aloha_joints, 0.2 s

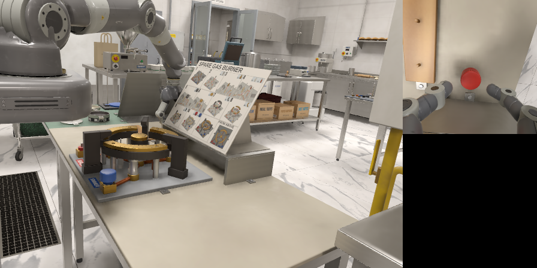R joints -39 76 10 42 -32 72 19, 621 510 65, 3 1 -100, 99 15 3, 56, tips 0 -41 176, 30 125 157, 0 38 178, -30 125 157. Torso joints 845. Base. Camera 36 -740 405, 49 83 -27, 87 -49 8
[-0.679, 1.321, 0.178, 0.740, -0.564, 1.254, 0.330, 0.36, 0.000, -0.041, 0.176, 0.030, 0.125, 0.157, 0.000, 0.038, 0.178, -0.030, 0.125, 0.157, 0.845, 0.000, 0.000, 0.000]

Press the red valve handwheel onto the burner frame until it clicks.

[-0.681, 1.363, 0.176, 0.700, -0.562, 1.250, 0.326, 0.36, 0.000, -0.040, 0.176, 0.030, 0.124, 0.157, 0.000, 0.038, 0.178, -0.030, 0.125, 0.157, 0.845, 0.000, 0.000, 0.000]
